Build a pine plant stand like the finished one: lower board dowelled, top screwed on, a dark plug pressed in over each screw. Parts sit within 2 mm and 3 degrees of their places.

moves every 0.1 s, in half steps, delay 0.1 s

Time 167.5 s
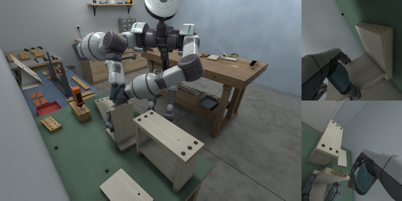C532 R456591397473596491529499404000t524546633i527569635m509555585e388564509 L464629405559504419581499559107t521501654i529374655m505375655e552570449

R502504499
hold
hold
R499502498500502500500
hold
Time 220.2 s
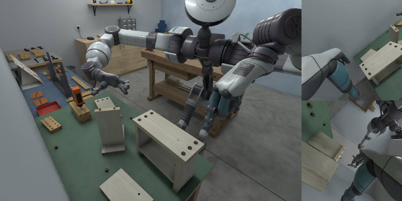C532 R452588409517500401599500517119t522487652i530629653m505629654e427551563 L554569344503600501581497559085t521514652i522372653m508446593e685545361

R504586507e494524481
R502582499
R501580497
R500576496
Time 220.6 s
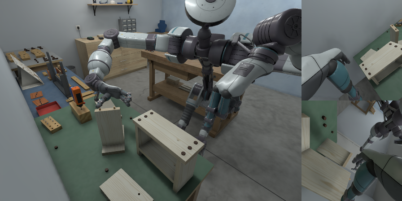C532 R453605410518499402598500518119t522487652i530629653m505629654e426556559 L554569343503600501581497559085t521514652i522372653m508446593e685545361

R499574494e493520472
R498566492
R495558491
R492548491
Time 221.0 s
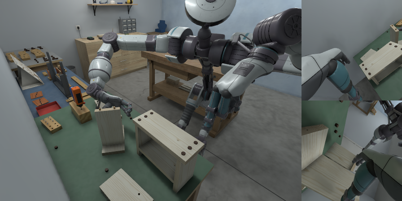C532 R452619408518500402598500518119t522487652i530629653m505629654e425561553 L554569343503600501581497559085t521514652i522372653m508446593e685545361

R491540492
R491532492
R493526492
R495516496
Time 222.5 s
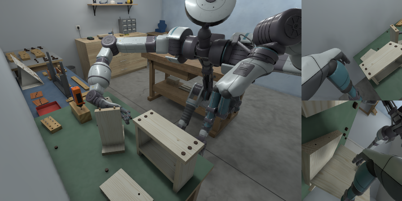C532 R450627406518500402598500518119t522487652i530629653m505629654e424564548 L554569344503600501581497559085t521514652i522372653m508446593e685545361

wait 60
R496500498
R494502497
R489502493
R487504489e497496483
R488504486
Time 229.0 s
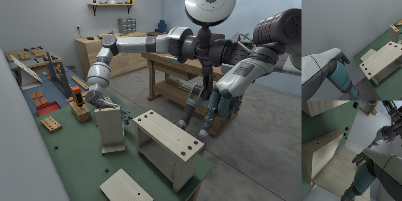C532 R449627405518500402598500518119t522487652i530629653m505629654e424564546 L554569344503600501581497559085t521514652i522372653m508446593e685545361

R491504484
R495502482501502497500
R499500482
R504500482500500500500
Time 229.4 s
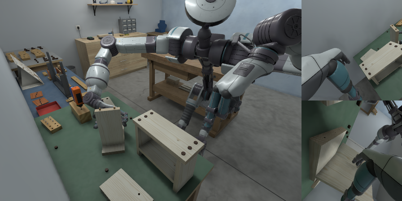C532 R447628402518500402598499518119t522487652i530629653m505629654e424565543 L554569343503600501581497559085t521514652i522372653m508446593e685545361

R503500485
R502502487
R501502493
R500500496
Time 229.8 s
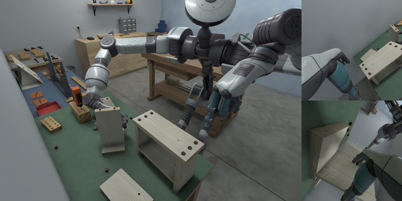C532 R448628399518500402598500518119t522487652i530629653m505629654e423565541 L554569343503600501581497559085t521514652i522372653m508446593e685545361

hold
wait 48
Rt500508501i500493501m500496500
Rt500510501i500491501m500494500
Rt500509501i500497501m500494500
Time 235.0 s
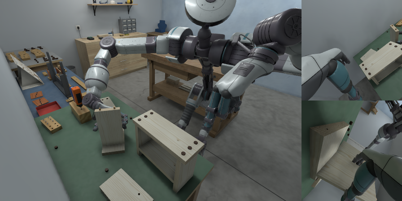C532 R448628399518500402598500518114t522492653i529625654m505627654e423565540 L554569343503600501581497559085t521514652i522372653m508446593e685545361

Rt500502500m500494500
R500500500t500509501i500493501m500498500
Rt500525502i500481502m500492501
Rt501542500i500471502m501487501
Rt502549498i500468502m501484501
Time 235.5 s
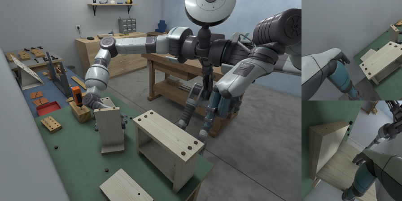C532 R448628399518500402598500518106t522496653i530622654m506623654e423565540 L554569343503600501581497559085t521514652i522372653m508446593e685545361

Ri499468501m500484500
Rt502549497i499468501
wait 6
R500494500 L492496498t500497501i499503501
R500486500 L482492496t500496501i499505501
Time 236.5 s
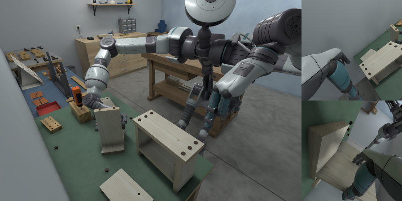C532 R448627399518500402598500518105t523497653i530622654m506622654e423565541 L553569343503600501581497559082t521512652i521374654m508446593e684545361

R500468500 L458482491500502500500t500496501i500505501
R502450503e501474518 L438472487t500495501i500505500
R504426511e503462533 L417462483498504501500t500494500i500500499
R507410521e505458545 L404458481498504501500i500497498
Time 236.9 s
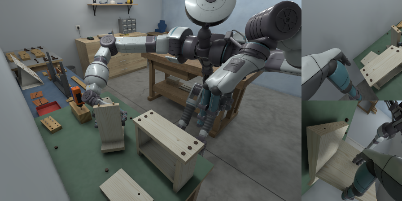C532 R448619399518500402598500518105t523497653i530622654m506622654e424561544 L542564341503600501581497558071t521506654i522385657m508446593e673541355

R513396532502500496500e509460557 L397454480499504503500t500496500i500495498
R516390537502498492500e512462562 L394452480499504503500t500495500i500495498
R518390536505496484500e512468553 L393452478497504502500t500495500i500495498
R519398530507494475500e509474541 L393456478497504502500t500496500i500490498
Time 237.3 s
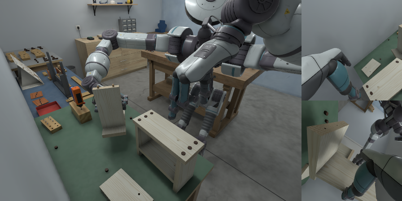C532 R451597406518501402598494518105t523497653i530622654m506622654e426553556 L520554336502600501583498555064t522500653i522386657m508446593e651533350

R517410522507492468500 L395456477499504503500t500496500e396470490
R514418517507492464500t499548497 L397454476499504503500t500495500e401468496
R513430511509492463500 L406456480498504504500e403470500
R514438508511492462500 L417464483497504502500t500496500e414478503
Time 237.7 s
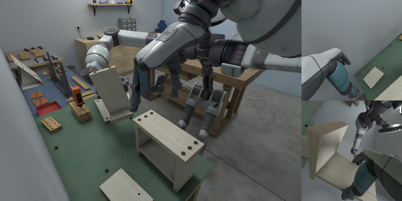C532 R455581410523502403593469522105t523496653i530622654m506622654e427550561 L499545332501600501585498553063t522494653i522378655m508446593e630527349

R515440503510490460500 L438470487t500496500e436484504
R518442499510490460500 L456480491498502501500t500496500e457486506
R519444494510492460500 L478490494t500496500
R522446485511492462500 L494496497t500497499
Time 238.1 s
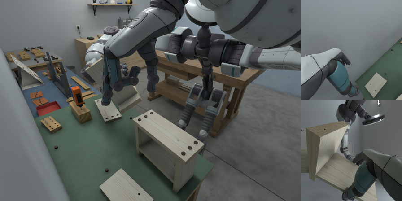C532 R458567410531502405577441524105t521496653i530621654m506622654e427549560 L488541329502600500586498551058t522489653i522378655m508446593e619524350

R523452476511492462500 L502498499499500503500t500497498
R524460466512492461500 Lt500496495
R524474457515494462500 Lt500496493
R522484449515494462500 Lt500497494
